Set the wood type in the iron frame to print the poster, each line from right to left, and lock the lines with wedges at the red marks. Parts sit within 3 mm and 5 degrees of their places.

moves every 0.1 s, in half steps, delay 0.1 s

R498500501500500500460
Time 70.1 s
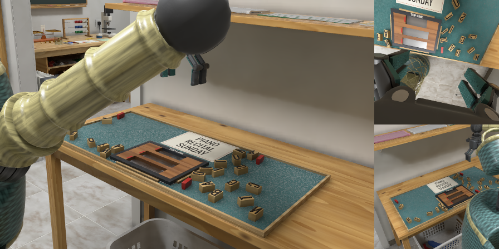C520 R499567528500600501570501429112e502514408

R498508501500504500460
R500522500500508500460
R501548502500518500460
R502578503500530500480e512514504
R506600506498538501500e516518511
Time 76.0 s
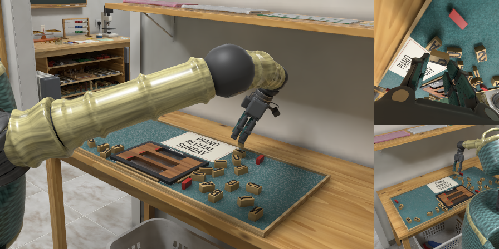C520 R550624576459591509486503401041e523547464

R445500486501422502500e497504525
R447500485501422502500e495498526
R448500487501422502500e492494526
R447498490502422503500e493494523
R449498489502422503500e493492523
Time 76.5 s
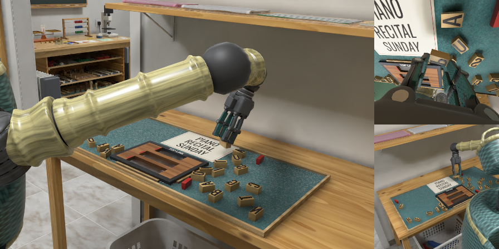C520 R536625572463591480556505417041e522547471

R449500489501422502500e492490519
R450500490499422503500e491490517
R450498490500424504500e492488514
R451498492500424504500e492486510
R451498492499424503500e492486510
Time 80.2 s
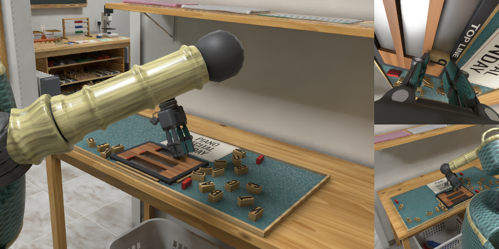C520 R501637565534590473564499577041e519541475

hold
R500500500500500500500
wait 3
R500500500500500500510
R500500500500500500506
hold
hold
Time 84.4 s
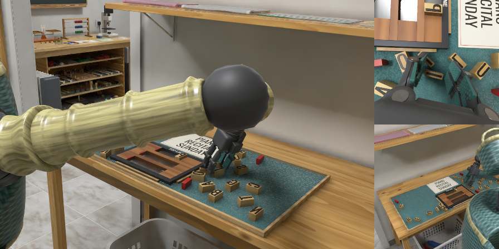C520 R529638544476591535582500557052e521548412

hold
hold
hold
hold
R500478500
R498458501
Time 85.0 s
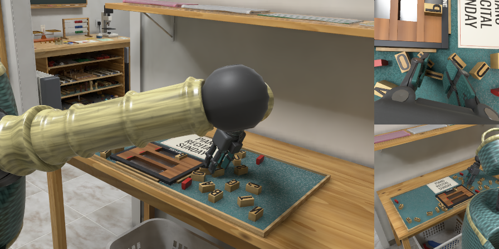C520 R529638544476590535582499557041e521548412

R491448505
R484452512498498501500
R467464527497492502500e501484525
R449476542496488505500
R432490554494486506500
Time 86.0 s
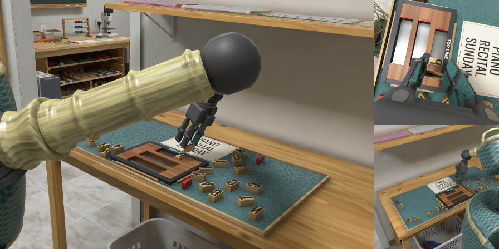C520 R503626565464591523569509571041e521537434

R451518539498490504500
R469516523499494503500
R487508510
hold
R500500500
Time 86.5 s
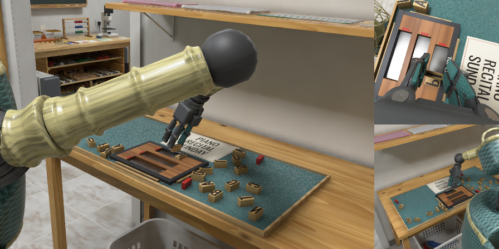C520 R494630572461590519564512576041e521537448

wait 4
R502498499
hold
hold
hold
R500512500501498502500
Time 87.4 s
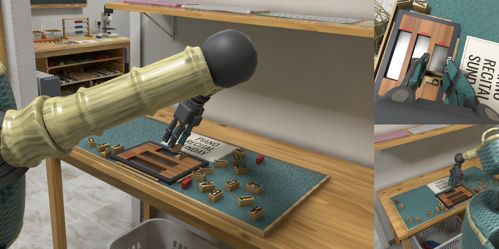C520 R494629572461590519564512576041e521537448

R500522500
R500524500501500502500
R500520500
R502512503
R504504507503500498500
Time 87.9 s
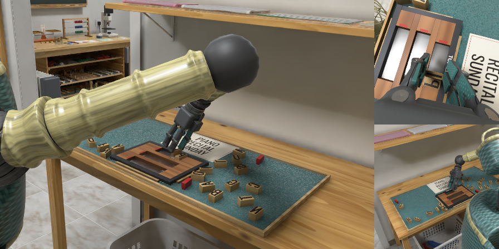C520 R495634572460589519564512576041e522540448

R499504503508500493500
R496508498513500487500
R495512496514500489500
R497512495510500494500
hold
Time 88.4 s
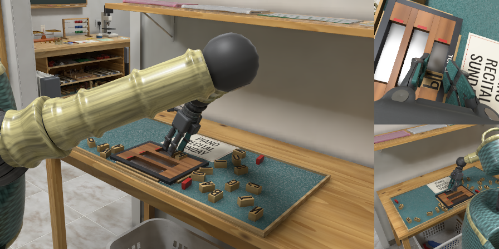C520 R494636572466590527564502577041e522539445

hold
hold
R498500501499500498510
R500500500500500500506
hold
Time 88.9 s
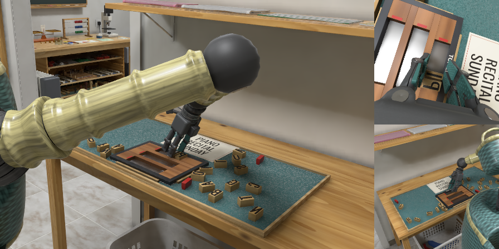C520 R494637571467590528564499577041e522539445

hold
R498490501
R498474501e498494492
R505462501498496497505e495490496
R516462504496488493500
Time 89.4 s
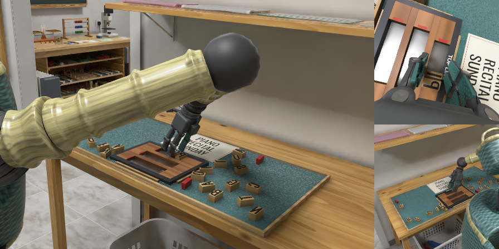C520 R494636571467590528564500577047e522539444

R534472510491474489500
R556486515486458480500
R572496520485446472500
R582500521487438466500
R587498520490434464500e489492563
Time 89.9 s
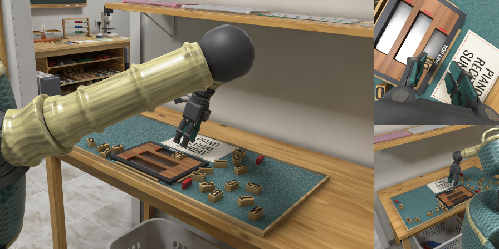C520 R506629574475596512539499592052e520535453

R587498520494434462500e491494547
R587500518500434461500e492494530
R586500516504434460500e496494509
R588502515509434460500e501500490
R588502515514434461500e509508472
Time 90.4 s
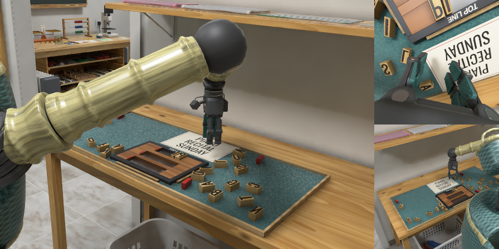C520 R529628579506600502479499598052e518534464

R584502512517436466500e514518454
R581502510520440472500e518526445
R565504508519450477500e517530450
R543506505514466485500e512524462
R523506503508482490500e508516479
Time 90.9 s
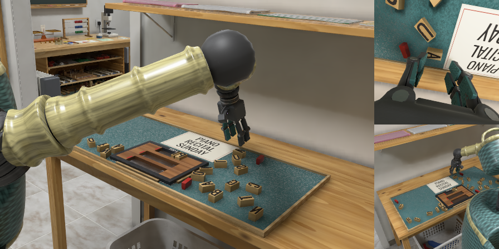C520 R551629582526593526430500572052e522539454

R508502502504492495500
hold
hold
hold
hold
R498518501
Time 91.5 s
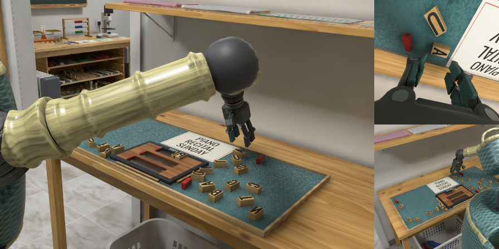C520 R554630583528591532424500565052e523541451

R498534501
R498538501
R498530501
R498516501
hold
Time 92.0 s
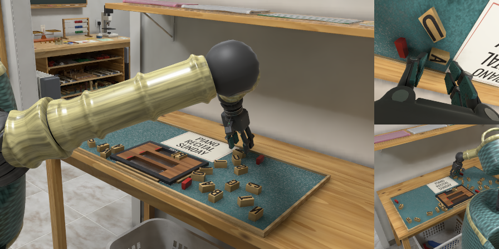C520 R554637583528591532424500565052e523543453

hold
R500498500500500500479
hold
hold
hold
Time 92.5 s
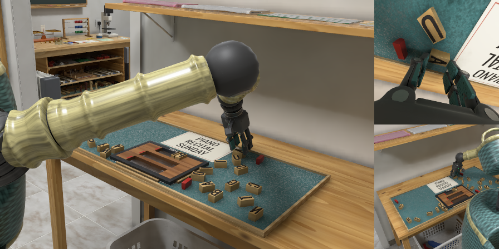C520 R554638583528591532424500565041e523544453

hold
hold
R499478498e500500493
R497458499500502500500
R492448498500506500500
R483452499499512498500
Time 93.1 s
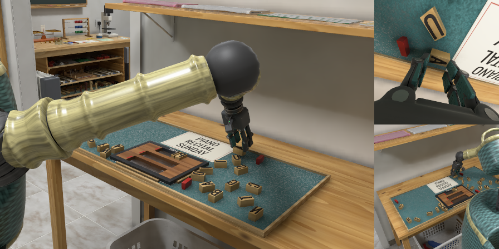C520 R554633583528591532425500566041e523543451

R465464496496526498500
R444476492496542498500e477452528
R423488488496556498500e471448545
R410496486495566496500e465446563
R406498487493570497500e461448575
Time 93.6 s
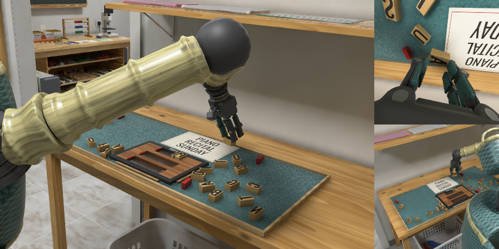C520 R544625581536591523443502582041e518531456

R406500487493570500500e459456580
R407498485493570500500e458462579
R406500484493570500500e462470576
R406500484494570501500e463476571
R407502485494568501500e465482565
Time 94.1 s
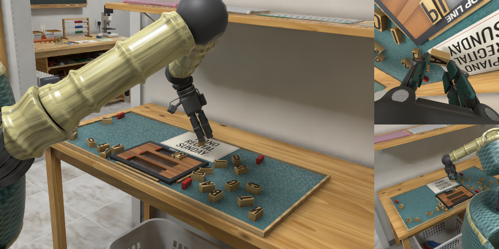C520 R517625576542590490510507599041e507520476

R413508487494564501500e472492559
R421514489495558503500
R443518490496544505500
R464518494498528504500
R482512497498514501500
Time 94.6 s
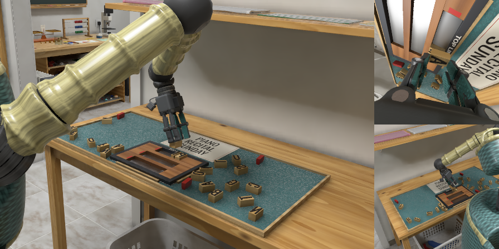C520 R496628573528590466559511580041e500517489

hold
hold
hold
R500514500501498502500
R498526501
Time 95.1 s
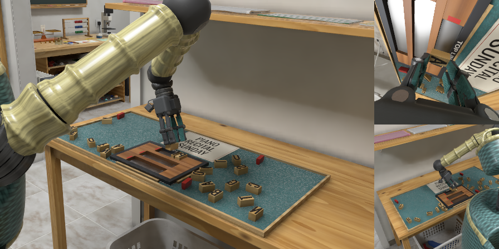C520 R494629572525590464564512576041e500517491

R500528500e509516504
R500520500
R502510503503500501500
R503504505503500498500
R500504500508500493500
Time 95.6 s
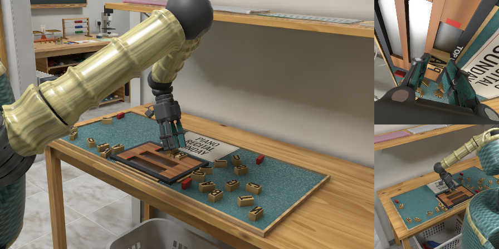C520 R494635573525590465563512576041e501520492

R498510497514500489500
R500510493514500489500
R502508492509500492500
R505506492
R506506494
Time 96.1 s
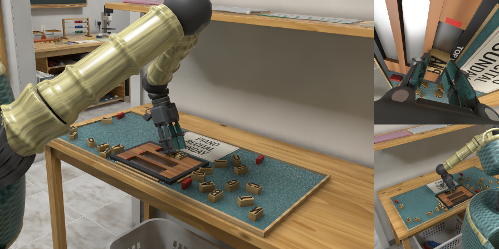C520 R494637571532591473564500577041e500517490

hold
hold
hold
R502502499500500500510
R502502499500500500506
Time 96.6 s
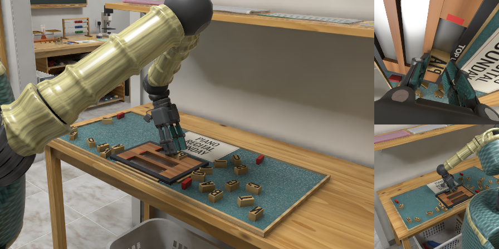C520 R495637571532591474564500577041e501518489

hold
hold
R497490499e501500495
R497472499e500492488
R502462496500506500505e497484483
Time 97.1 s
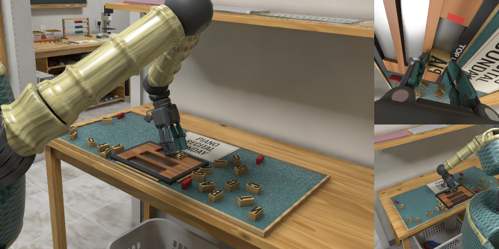C520 R495637570532591474564500577047e501518489

R507460489500514500500e498484478
R520470474501528502500
R533486454505546504500
R543498439508560505500e526506435
R547500430508570505500e531510423
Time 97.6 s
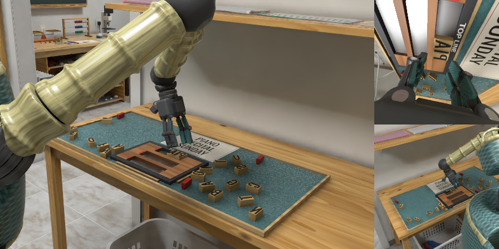C520 R499629565524592469579500562052e502515481

R549498426509574504500e529508415
R551498425510574501500e524506408
R551498425510574501500e520508404
R549500426509572499500e514508403
R548500425508572498500e510506401
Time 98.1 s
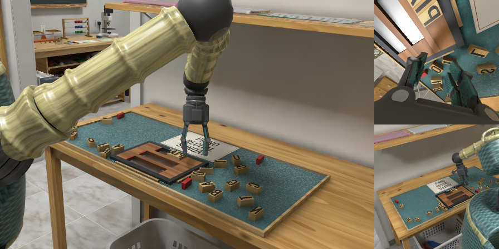C520 R513629545500595470600500498052e509517457

R548498425510574497500e504504397
R548498425509574495500e497504397
R547500423508572493500e492506400
R545498424507572491500e488504402
R546498426507574491500e482500408
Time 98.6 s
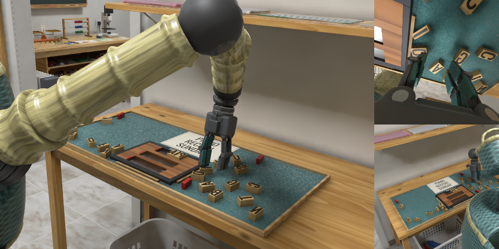C520 R526629524486598484576500435052e510519428

R546498426504574491500e477498416
R545500424502572492500e473498420
R544498425501572490500e471492429
R545498427500574488500e469486440
R545498427497574488500e465478453
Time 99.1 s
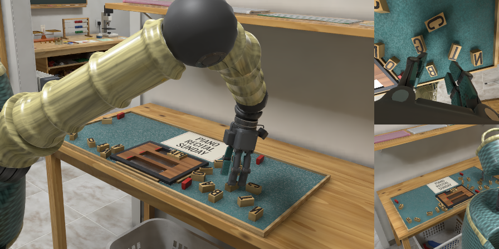C520 R539629503488599499516501401052e504519405

R545498427496572489500e463474466
R544500429496570489500e464468479
R540506434494566490500e471468494
R532510448495552491500
R522514466497534495500
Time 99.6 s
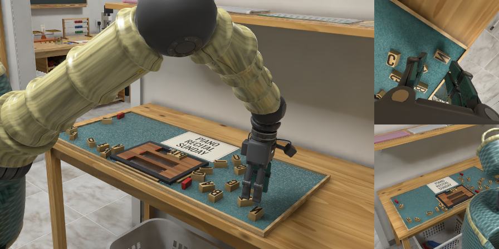C520 R551630484497600502451500413052e495513396

R512512481496520498500
hold
R500500500
hold
hold
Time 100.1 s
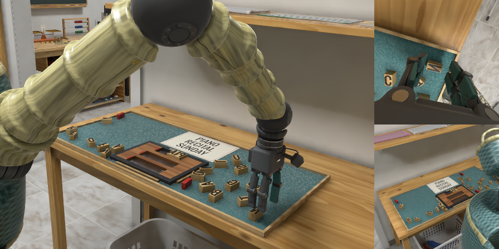C520 R555632479500600500436500423052e494510397

hold
hold
R498498504
hold
hold
hold
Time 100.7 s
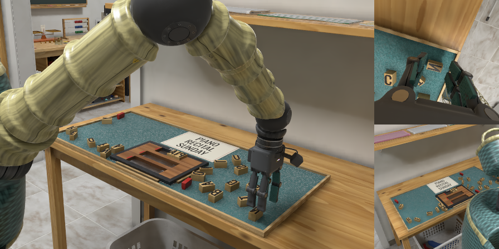C520 R554632479500600500436500423052e494510398

R500518500
R500534500500498500500e515516502
R501538502
R500530500
R498516501
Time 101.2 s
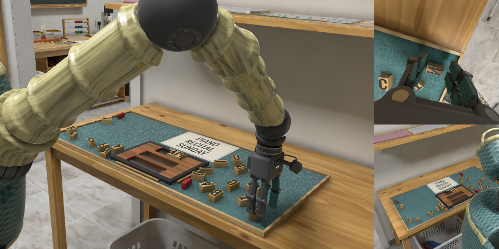C520 R555638479500600500437500422052e496512399

hold
hold
R500498500502500499479
hold
hold
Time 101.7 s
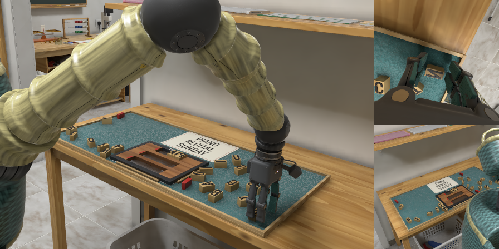C520 R555640479500600500437500422049e497513400

hold
hold
hold
R498478501
R498456501e484488489
R495448508500494500500e483488487
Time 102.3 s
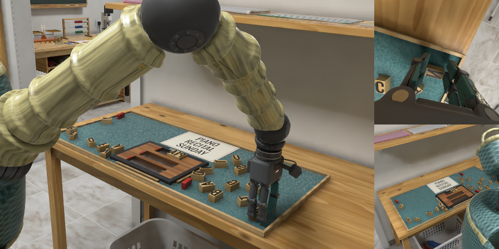C520 R555639479500600501437501422041e496512399

R489454516500486500500e489490493
R480464537500470500500e498496501
R468474556500454500500e510506508
R458488574502440499500e519514516
R453496584504430500500e525518522
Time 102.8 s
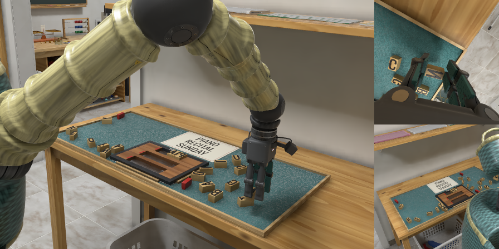C520 R550628487500600501455501411041e495510398

R450500588504424500500e529520529
R448500589504424500500e529520534
R444500589504424502500e531520540
R444500589504424502500e529518545
R444500589504424502500e528516551
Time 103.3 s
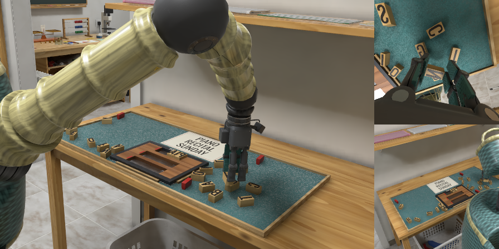C520 R537627510500600503523503403041e502514408

R441500589505426504500e528516555
R440500587505426504500e526514559
R440500587505424504500e525514565
R440500587504424502500e523516570
R439500585502426503500e521516574
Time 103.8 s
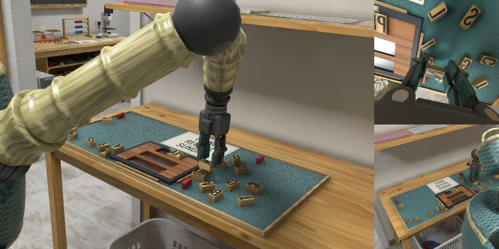C520 R521627533495600503581506441041e509517424

R436500585502426503500e518516580
R436500585502424503500e514514582
R437500582500424504500e511516584
R438500579500426504500e507518586
R437500577500426504500e504518588
